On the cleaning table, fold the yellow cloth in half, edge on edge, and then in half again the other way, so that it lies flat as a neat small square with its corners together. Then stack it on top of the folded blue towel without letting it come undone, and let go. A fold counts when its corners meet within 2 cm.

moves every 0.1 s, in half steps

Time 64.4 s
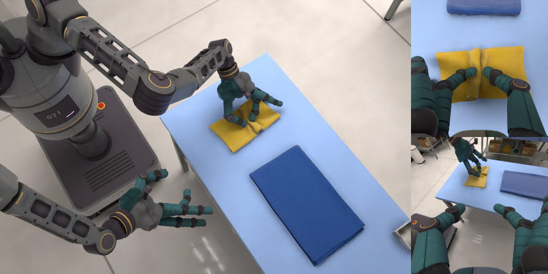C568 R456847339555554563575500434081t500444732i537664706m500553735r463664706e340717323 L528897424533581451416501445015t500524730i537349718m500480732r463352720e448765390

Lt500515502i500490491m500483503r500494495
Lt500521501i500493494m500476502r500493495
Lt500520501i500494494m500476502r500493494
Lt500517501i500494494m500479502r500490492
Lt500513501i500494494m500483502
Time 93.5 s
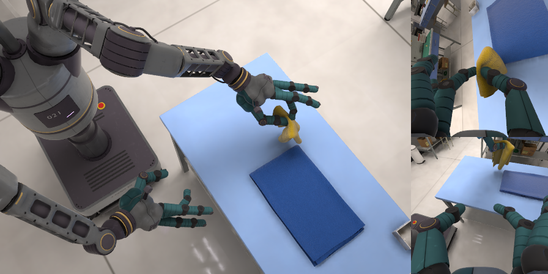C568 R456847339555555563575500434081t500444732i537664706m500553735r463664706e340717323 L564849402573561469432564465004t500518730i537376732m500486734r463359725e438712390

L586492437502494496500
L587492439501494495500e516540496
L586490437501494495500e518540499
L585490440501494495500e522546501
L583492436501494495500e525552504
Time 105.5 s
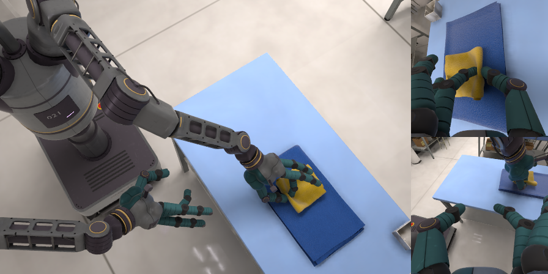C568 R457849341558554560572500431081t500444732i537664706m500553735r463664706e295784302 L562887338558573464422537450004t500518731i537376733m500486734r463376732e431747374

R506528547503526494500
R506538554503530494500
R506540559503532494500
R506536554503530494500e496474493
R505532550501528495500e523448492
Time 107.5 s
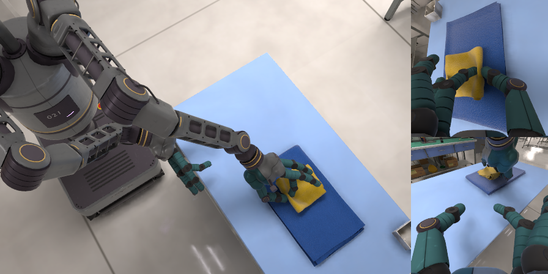C568 R486878384591538485484499401081t500444732i537664706m500553735r463664706e363762334 L562887338558573464422537450005t500518731i537379734m500485735r463379734e430747374

R589514555497538495500 Lt500489496i500498499m500520491r500497499
R591512554498538497500
R593512553500538496500 Li500499499r500498499
R588512549499534494500e563568646
R576512544500530496500e557540652
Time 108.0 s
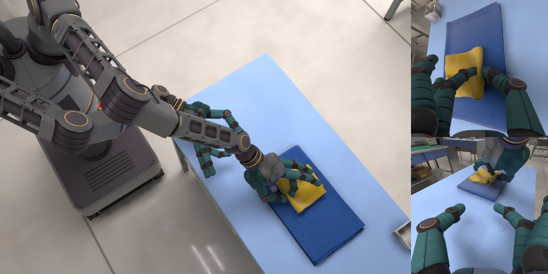C568 R508883394584534457454499411081t500444732i537664706m500553735r463664707e384781369 L562887338558573464422537450005t500518731i537377733m500485735r463376733e430746374

R560506537500524496500e547518643
R545500530501516497500e534508616
R527498519502508499500e520504576
R510496510
hold
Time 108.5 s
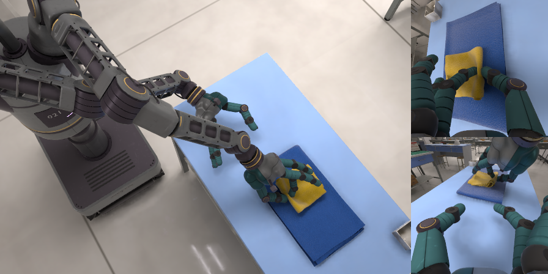C568 R521884401575530442439500421081t500444732i537664706m500553735r463664707e392784395 L562887338558573464422537450005t500518731i537377732m500485735r463376732e430746374

hold
R500496500500500500500
R498496501500500500500
L497496502
R498496501
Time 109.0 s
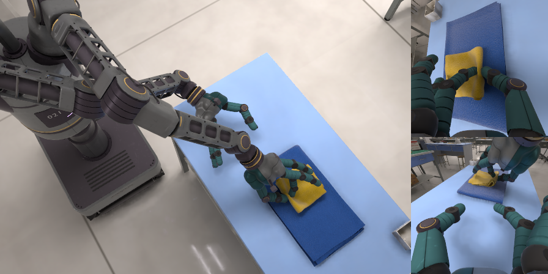C568 R521885401576531442439500420081t500444732i537664706m500553735r463664706e392783395 L562887338558573464422537450005t500518731i537377732m500485735r463376732e430747374

hold
Le508504507
Le520498514
Le526488522
Lt500487495i500499500m500523490e530488524
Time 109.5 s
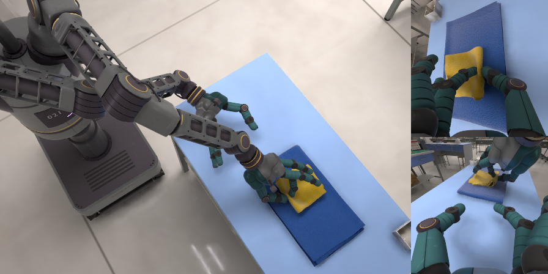C568 R521885401576531443440500420081t500444732i537664706m500553735r463664706e392783395 L562887338558573464422538450005t500518731i537377732m500485735r463376732e432745375

L499492503499500498500t500484493m500527487e522494518
L504486507504500495500t500486495i500501500m500524489r500501501e504504502
L513478511506500490500t500485493i500501500m500527487e482520485
L521470516510500485500t500482492m500531484e469532474
R496494500 L529464523513498479500t500480491i500499500m500535482r500500499e459540468
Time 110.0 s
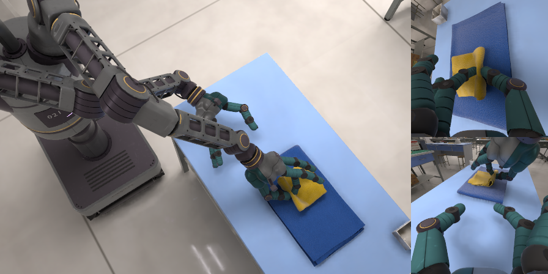C568 R521885401576531442440500420081t500444732i537664706m500553735r463664706e392783395 L566884340563571467424545452004t500518731i537377732m500485735r463377733e429746373

R496496500 L533458522514498476500t500477489m500539479r500499499e456548467
L537452525512498477500t500476489m500541478e466540476
L541448527511500480500e488526491
R498494501 L548440532511500482500e495522496
L549440534508498486500e500518500
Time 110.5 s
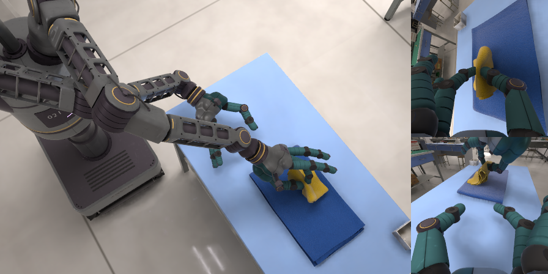C568 R521885401576531443440500420081t500444732i537664706m500553735r463664706e392783395 L577872348574563475433562458003t500517730i537376732m500485735r463376732e423750369

L554430534505498488500e510512506
L551434537504500491500e521504513
L554438538504500491500t500479491i500501500m500537481r500501501e530498520
L557444539504498491500t500482492i500502500m500533483r500502501e538494527
L555460540503498494500t500479491i500501500m500537481r500501501e546502532
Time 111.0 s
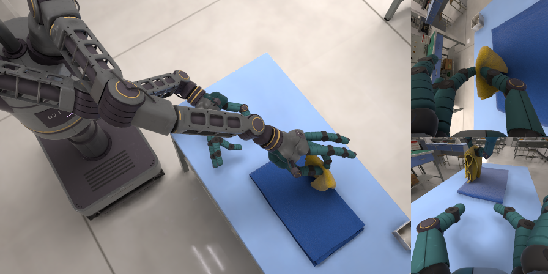C568 R521885401576531443440500420081t500444732i537664706m500553735r463664706e392783395 L592857357578558478438568461004t500517730i537377733m500485735r463377733e429747373

R497494499 L557466539501500495500t500477489i500499500m500541477e550508536
R497496499 L554476538501500495500r500499500
L554480538
L549482534
L537486529
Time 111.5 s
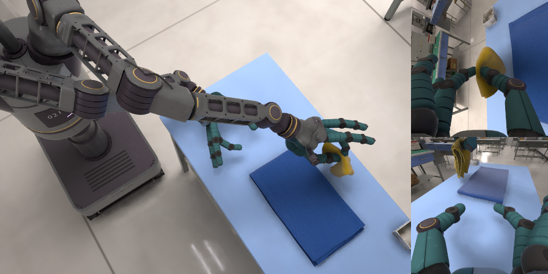C568 R521885401576531443440500420081t500444732i537664706m500553735r463664706e392783395 L608851367580556479440570461003t500517730i537376733m500485735r463376733e441747383

L525488520
hold
hold
L494494501501500497500
hold
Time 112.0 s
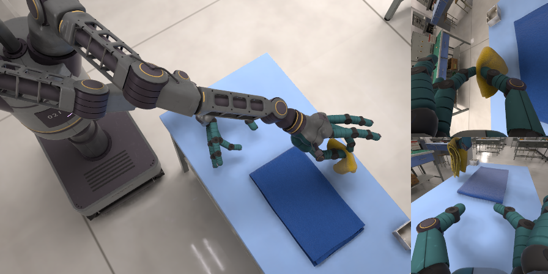C568 R521885401576531443440500420081t500444732i537664706m500553735r463664706e392783395 L612850370580556479441571461003t500517730i537376733m500485735r463376733e444747385

hold
L498494501
hold
hold
hold
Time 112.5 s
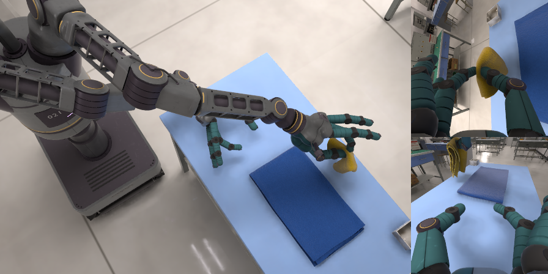C568 R521885401576531443440500420081t500444732i537664706m500553735r463664707e392783395 L612850370581555479441571461003t500517730i537376733m500485735r463376733e443747385

hold
L496496500
hold
hold
hold
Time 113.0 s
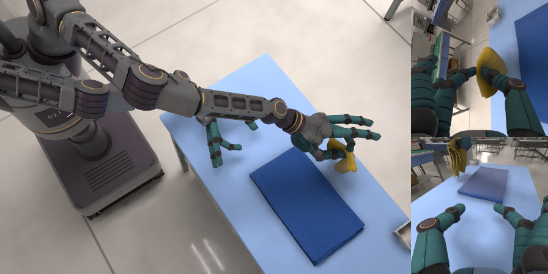C568 R521885401576531443440500420081t500444732i537664706m500553735r463664706e392783395 L612850370581555479441571461003t500517730i537376733m500485735r463376733e443748385

hold
hold
hold
L497494502501502502500
hold
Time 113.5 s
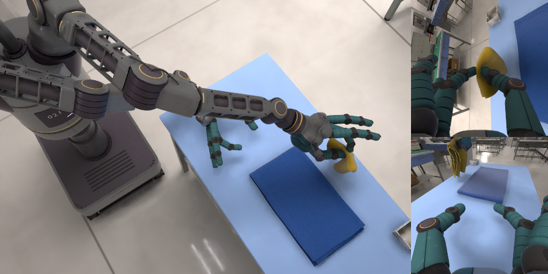C568 R521885401576531443440500420081t500444732i537664706m500553735r463664706e392783395 L612850370580556478441571462003t500517730i537376733m500485735r463376733e444747385

L497494502500500500500
hold
L496496500
hold
hold
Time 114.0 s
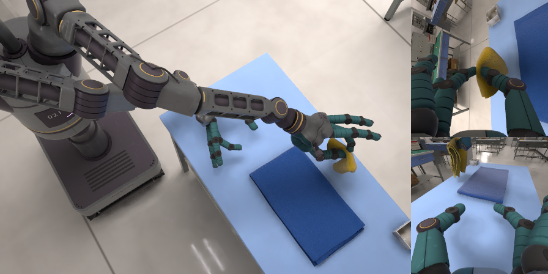C568 R521885401576531443440500420081t500444732i537664706m500553735r463664707e392783395 L612850370580556478441571462003t500517730i537376733m500485735r463376733e444747386

hold
hold
hold
hold
hold
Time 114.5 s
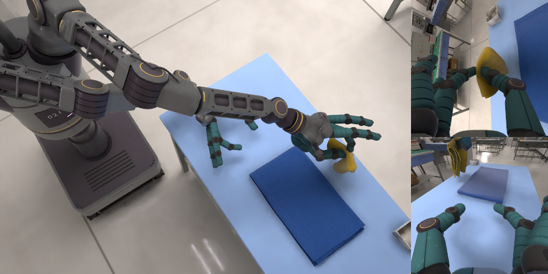C568 R521885401576531443440500420081t500444732i537664706m500553735r463664707e392783395 L612850370580556478440571462003t500517730i537376733m500485735r463376733e444747386

hold
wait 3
L509498508
L524500518
L537502529
L541502532
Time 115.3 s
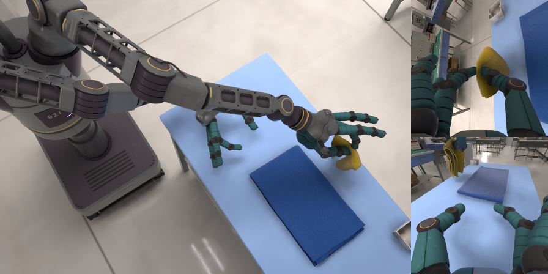C568 R521885401576531443440500420081t500444732i537664706m500553735r463664707e392783395 L617851373580556479441571462003t500517730i537376733m500485735r463376733e449748391

L538508531
L530514524
L508522509
L485526495
L471528482
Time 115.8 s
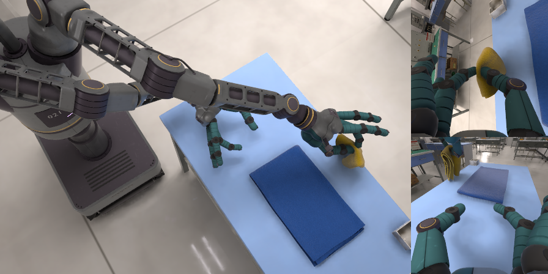C568 R521885401576531443440500420081t500444732i537664706m500553735r463664706e392783394 L622859376580556478440570462003t500517730i537376733m500485735r463376733e455754397

R496494500 L466530480
L463530480500500500500
R497496499 L463530480
L462528478498500501500
L460530479499500503500
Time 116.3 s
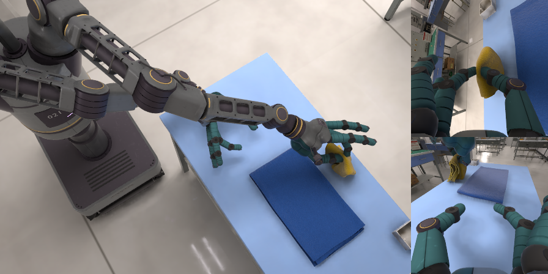C568 R521885401576531442440500420081t500444732i537664706m500553735r463664706e392783395 L613868371579557478439569461003t500517730i537376733m500485735r463376733e448761389

L459530477498500504500
L458528475497500506500
L457526476495500507500
L455524473495502507500e501490502
L453524474496502509500e505486504
